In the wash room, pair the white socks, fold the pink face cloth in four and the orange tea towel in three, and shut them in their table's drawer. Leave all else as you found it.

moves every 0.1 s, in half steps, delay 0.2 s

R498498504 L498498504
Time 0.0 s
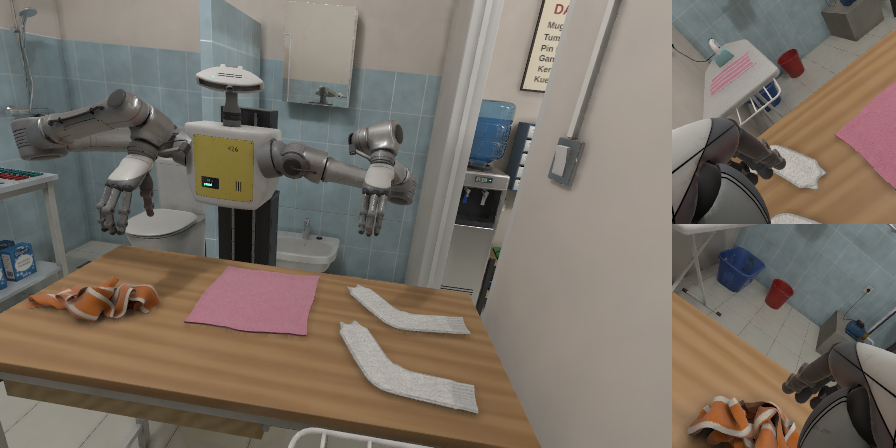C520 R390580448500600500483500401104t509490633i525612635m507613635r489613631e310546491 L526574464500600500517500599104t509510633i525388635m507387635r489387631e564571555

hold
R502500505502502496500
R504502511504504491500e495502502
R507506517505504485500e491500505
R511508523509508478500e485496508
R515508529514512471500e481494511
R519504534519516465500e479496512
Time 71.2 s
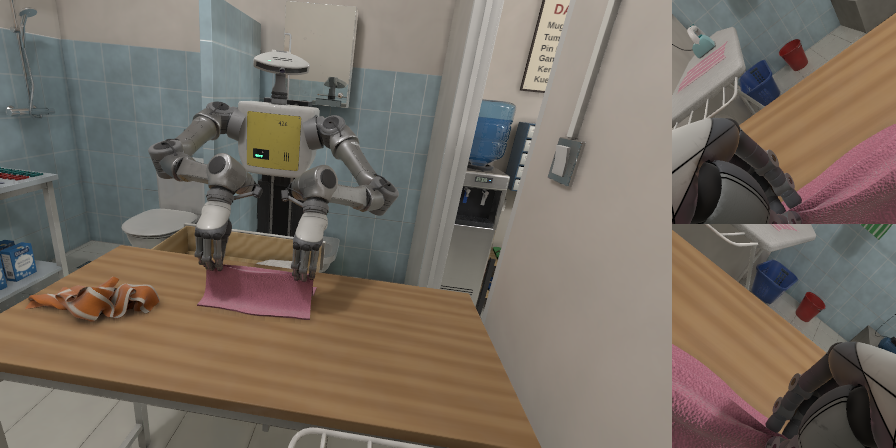C520 R435603449500600500493500400003t518545632i525563635m507565635r489559632e372560538 L487603445500600500508500600002t518454632i525436635m507436635r489441631e543575539

R440422482498506499500t501515494m499492497e474456494 L438422472498506499500t501486494
R448450497493506501500t501515494e467474499 L448448488492506498500t501486494
R471502524483504503500t501515494 L472502517481504502500t501486494
R492550549473500505500t501516494 L493550546473500505500t501486494e540566546
R504574564471500504500t501516494 L505574563471500504500t501486494
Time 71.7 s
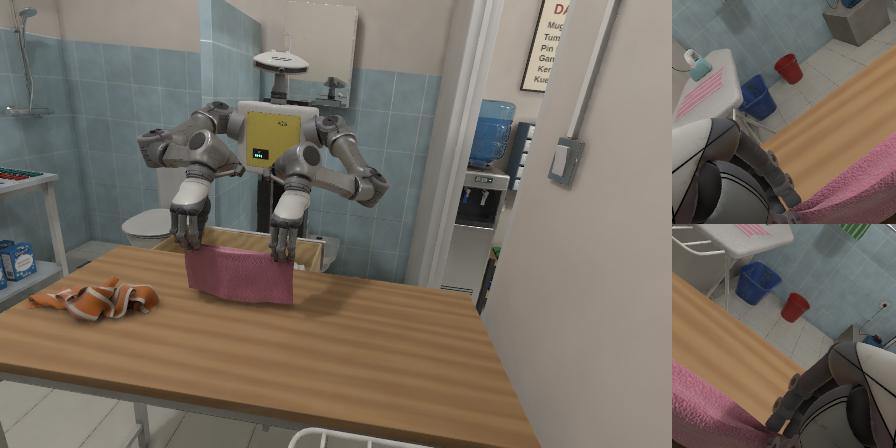C520 R423591448499600494488494401003t518545632i526563635m506565635r489559632e362555538 L474591441500600494512506599002t518454632i524436635m507436635r489442631e535570533

R510580571472500502500t501515494 L508580571471500504500t501486494
R508580575474500503500t501515494 L508578575471500504500t501486494
R510576580474500503500t501515494e476576544 L510574580473500505500t501486494
R512568586474500503500t501515494 L509566587474500503500t501486494
R511554588479500503500t501515494 L510554589479500503500t501486494
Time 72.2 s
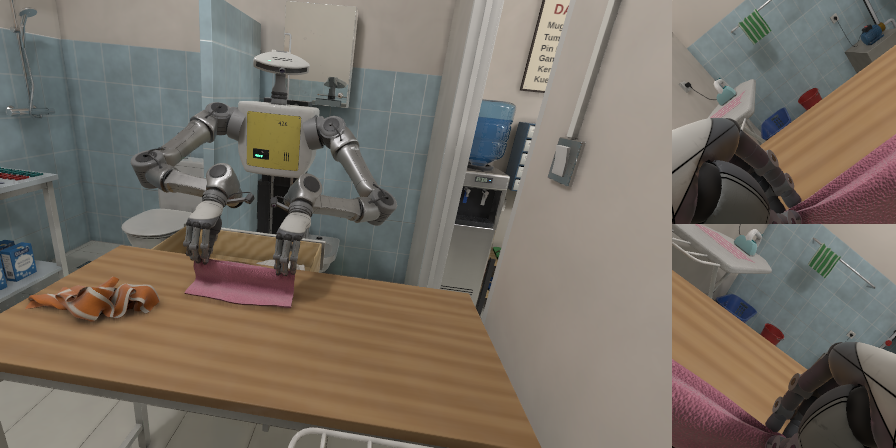C520 R424611465496595468488468406002t518546632i526564635m506565636r489559632e352576550 L476610458496595469511532594002t518453631i525435636m507436635r489442631e547592553

R510536585488500501500t501515493 L510536585488500503500t501486494e528542574
R510522571496498500500t501515493 L510520571493500501500t501486494
R508512553497498501500t501515494e495516515 L508512553t501486494
R503506535t501515494 L503506535t501486494
R500500518t501515494 L500500518t501486494
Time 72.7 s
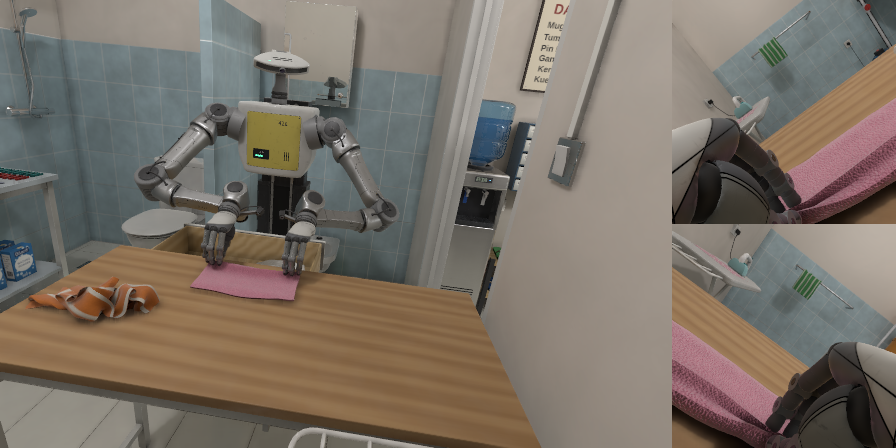C520 R427619484495590458489457410002t518546632i526564635m506565636r489559632e349588558 L478619477495590458511543590002t518453631i525435636m507435635r489442631e554603572

R500498509t501513495i497487496 L500498509t500488495m499507497
R500496504t500505498i498492498m500494498r500502500 L499496506t500496498i499509497m499505498r500498500
R500496504t498493501i499499499m500499499r500507500 L499494506t498507502i500501499m500500499r500493500
R499494506t498489502i500502499m500501499r500508500 Lt498511503i500498500m500498500r500492500
R499494506t498490502 L500496504t498511503i500497500r500493500
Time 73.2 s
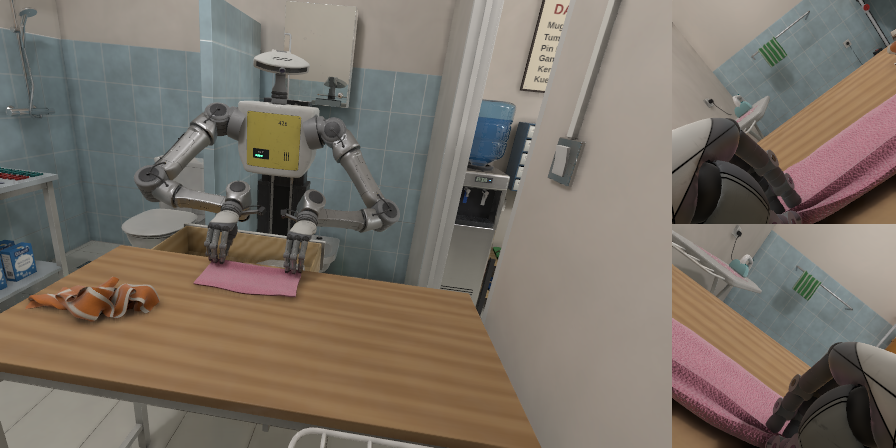C520 R427619486495591458489458410004t518544632i525563636m506564636r489561631e348588559 L479619480495591458511542590003t518456632i525436635m506436635r489439631e555604573

R499496506t498490501i500506500m500505500r500505500 L499496506t498510501i500495500m500495500r500495500
R499496506t499496501i500504501m500503501 L499496506t499504500i500498500m500498500
R499496506t499496500i500505500m500505500r500505500 L499496506t499504499i500495500m500495500r500495500
R499496506i500502500m500503500r500503500 L499494506t500501500i500498500m500498500r500498500
R499496506t499496500i500505500m500505500r500505500 L499494506t499504500i500495500m500495500r500496500
